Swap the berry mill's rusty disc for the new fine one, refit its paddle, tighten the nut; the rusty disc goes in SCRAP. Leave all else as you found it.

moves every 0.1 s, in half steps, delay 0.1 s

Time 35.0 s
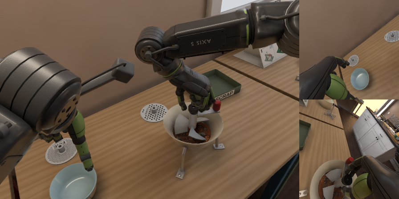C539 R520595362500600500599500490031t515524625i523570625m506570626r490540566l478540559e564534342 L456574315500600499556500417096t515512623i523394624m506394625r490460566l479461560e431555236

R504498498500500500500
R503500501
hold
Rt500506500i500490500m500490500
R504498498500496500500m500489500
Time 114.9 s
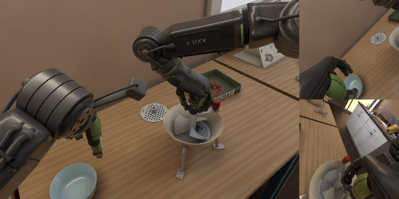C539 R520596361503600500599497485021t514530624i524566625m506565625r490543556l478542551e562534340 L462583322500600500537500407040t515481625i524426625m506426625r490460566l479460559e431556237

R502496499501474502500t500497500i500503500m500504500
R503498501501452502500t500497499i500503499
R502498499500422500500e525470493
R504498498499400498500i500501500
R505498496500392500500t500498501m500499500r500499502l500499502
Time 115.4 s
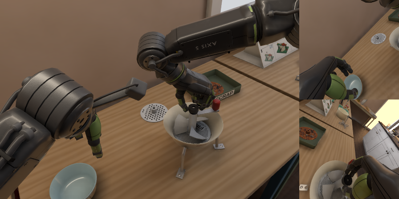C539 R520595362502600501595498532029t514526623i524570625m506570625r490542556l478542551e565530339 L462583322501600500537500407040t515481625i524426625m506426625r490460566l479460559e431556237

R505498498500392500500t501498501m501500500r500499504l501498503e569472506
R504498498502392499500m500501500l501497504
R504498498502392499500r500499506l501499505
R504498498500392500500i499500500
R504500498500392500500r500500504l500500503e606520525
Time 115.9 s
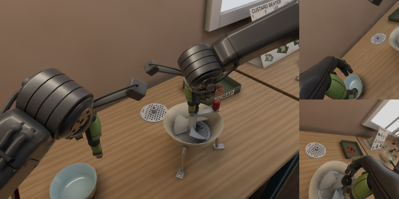C539 R520595361500600502520498598031t515524624i524570625m506570625r490540562l479539557e585524342 L462583322501600500537500407040t515481625i524426625m506426625r490460566l479460559e431556237

R504500498502392499500r500500502
R506498499502394499500r500500502l500500502
R506498499500402500500
R504500500500408500500e572552514
R503500501500414500500
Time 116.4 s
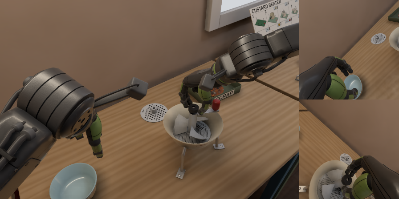C539 R521596361499600501429498570032t515524624i523570625m506570625r490540566l478539560e613534348 L462583322500600500537500407040t515481625i524426625m506426625r490460566l479460559e431556237

R501498502500420500500
R501498502501430502500e519554518
R502498499501460502500
hold
R501498497500498500500
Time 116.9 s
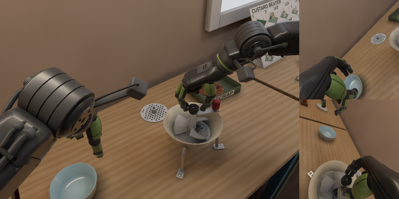C539 R521595361497600500402497520032t515524624i523570625m506570625r490540566l478539560e622546352 L462583322500600500537500407040t515481625i524426625m506426625r490460566l479460559e431556237

hold
hold
R500500500500502500500t500506500i500493500m500494500
R499500498501508497500t501502500i500499500m500499500
R501500497501522497500t501512498i500494499m500495499r500500498l501500498
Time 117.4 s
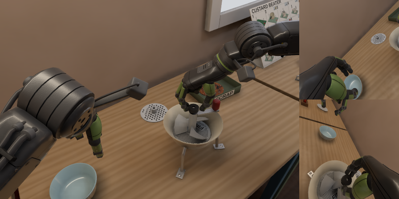C539 R521596361497600500402497521026t515526624i524567626m506567625r490540566l478539560e622547352 L462583322500600500537500407040t515481625i524426625m506426625r490460566l479460559e431556237

R501498497500536500500t502521494i499490497m500492497r500500497
R501496497499556503500t503528489i498486495m500487495r500500497l501500497
R499496498500572500500i498486495r500500497e470470496
R497496497500584500500t504527489i498484495m499486495r500500497l501500497e451476502
R497496499498596501500r500500497
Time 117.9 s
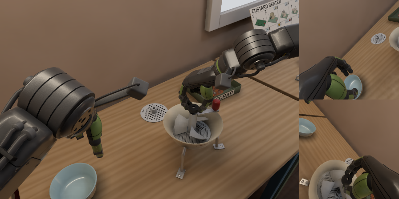C539 R521596361499600501424498565020t514531623i524566625m507566624r490540562l479539557e618541351 L462583322500600500537500407040t515481625i524426625m506426625r490460566l479460559e431556237

R497496499498602501500t505527489m499487495r500500497l500500498
R497496499500608500500t505528489m500488495r500501497l500500498
R497496499500610500500e387460478
R498496501500610500500r500501498l500501498e389462469
R498496501500610500500
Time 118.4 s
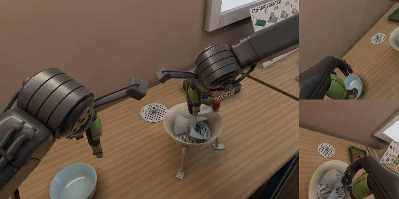C539 R520596361500600502513498599020t514530624i524565625m506564624r490541558l479539553e594531348 L462583322500600500537500407040t515481625i524426625m506426625r490460566l479460559e431556237

R499496503500612500500e406498476
R499496503498612501500t506529488r499501499l500501499
R501496502498610501500
R501496502499610503500
R501496502499610503500t508529489r500502499l500501499e449522488
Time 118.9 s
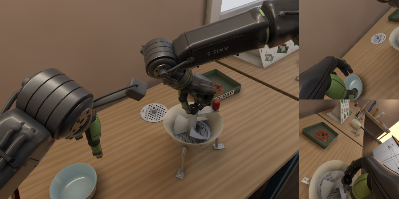C539 R520596361502600501588498548020t513530624i524565625m506565624r490542557l478541552e570531343 L462583322500600500537500407040t515481625i524426625m506426625r490460566l479460559e431556237

R501496502498596501500e456508480
R501496502498556501500
hold
hold
R503496501499498503500t506526490i497486495m499489495
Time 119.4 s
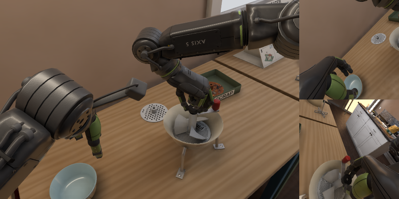C539 R520596361503600500599497485020t514530624i524566625m506565624r490543556l478542551e562534341 L462583322500600500537500407040t515481625i524426625m506426625r490460566l479460559e431556237

R501496502499494503500t503512496i499494498m500495498
R501496502501480502500t500499500i500501500m500501500
R503496501501460502500t500497500i501502500m501502500
R503496501498430501500t500496500i500504500m500504500e521472493
R502498499498404501500t500497500i500503500
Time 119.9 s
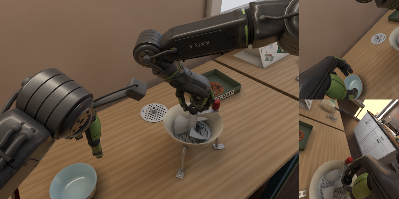C539 R520596361502600501600497508025t515527624i524568625m506568625r490543556l478542551e563533340 L462583322500600500537500407040t515481625i524426625m506426625r490460566l479460559e431556237

R503498497500392500500i500501500m500502500
R505498498500390500500t500497500m501500500r500499502l500499501
R504498498500392500500t500498500m500499500r500498504l500498504e574476508
R504498498502392499500m500500501r500497505l501497504
R504498498502392499500r500499506l501499505
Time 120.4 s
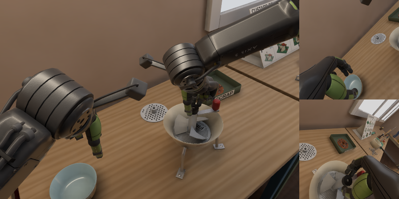C539 R520596361501600502554498584031t514524624i524570625m507570625r490542558l478541552e579524341 L462583322500600500537500407040t515481625i524426625m506426625r490460566l479460559e431556237

R504498498500392500500i499500500
R506500499500392500500r500501503l500500503e610530525
R506498499502394499500r500500502
R504498498502400499500l500500502
R502500499500406500500r500499501
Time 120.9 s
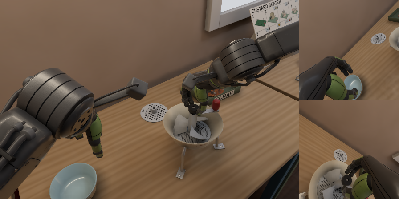C539 R520596361499600502455498590031t514524624i523570625m506570626r490541564l478539558e607530347 L462583322500600500537500407040t515481625i524426625m506426625r490460566l479460559e431556237

R503500501500412500500r500499501l501500501
R503498501500418500500
R503498501500424500500r500500501
R503498501501450502500e511544515
hold
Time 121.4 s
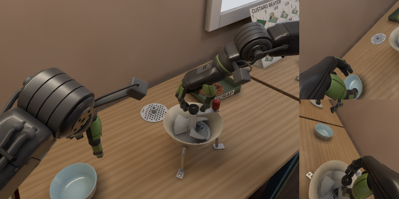C539 R521596361498600500403498524031t514524624i523570625m506570626r490540566l479539559e621544351 L462583322500600500537500407040t515481625i524426625m506426625r490460566l479460559e431556237

R501500497500496500500
hold
hold
R502498499500504500500t501502501i500497500m500496500
R502498499500508500500t501511501i500489500m500494500
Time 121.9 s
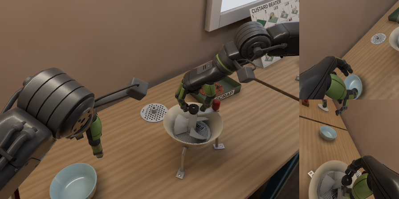C539 R521596361497600500402497519031t514524624i523570625m506570626r490540566l479539559e622547352 L462583322500600500537500407040t515481625i524426625m506426625r490460566l479460559e431556237

R501496497500520500500
R501498497499536498500t500506500i500501500m500499500
R501498497499558498500t501511496i499494498m500493497r500500499l500500499
R499500498500574500500t503522491i498488495m499487494r500500497l500500497
R499498498500584500500t504530487i497482494m499482492e453470499
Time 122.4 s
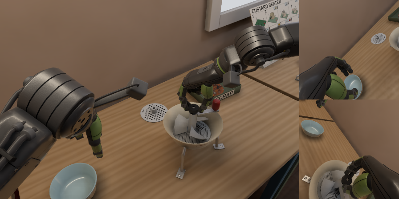C539 R521596361499600501415498553022t514529625i524566626m507567626r490540566l479539559e620543351 L462583322500600500537500407040t515481625i524426625m506426625r490460566l479460559e431556237

R500496500498594501500r500500497l501500497
R498496501499602503500r500500497l501501498
R500496500500608500500t504530488r500500497l501501498e395450481
R500496500500610500500i498485495m499485494r500500497l500500498
R500496500500610500500e390466470
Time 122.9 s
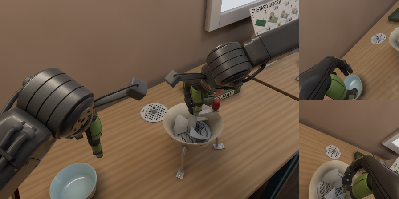C539 R520596361499600502482498598020t515529624i524564625m506565625r490540561l479540555e600532349 L462583322500600500537500407040t515481625i524426625m506426625r490460566l479460559e431556237

R500496500500610500500r500501497l500500498
R500496500500610500500
R501496502499610503500e419512481
R503496501499610503500t506531487r499501498l500501499
R502496499498608501500
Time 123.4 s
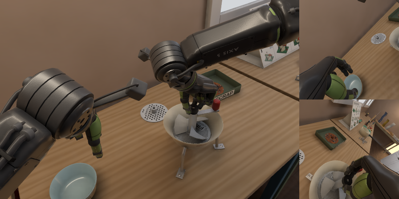C539 R520596361502600502582498556020t514529624i524563625m506565625r490541557l479540552e574530343 L462583322500600500537500407040t515481625i524426625m506426625r490460566l479460559e431556237

R500496500498608501500e448526493
R500496500499596503500r500502499l500501499e460508483
R500496500501554502500
hold
hold
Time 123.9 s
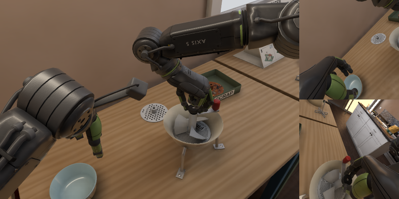C539 R520596362503600500599497484020t515530624i524564625m506566626r490543556l478542551e562534340 L462583322500600500537500407040t515481625i524426625m506426625r490460566l479460559e431556237

Rt504527490i497486495m500485494
R502496499501492502500t501513496i499493498m500493497
R502496499501476502500t500499500i500501500m500501500
R502496499501458502500t500498500i500502500m500503500
R502496499500430500500t500496500i500504500m500504500
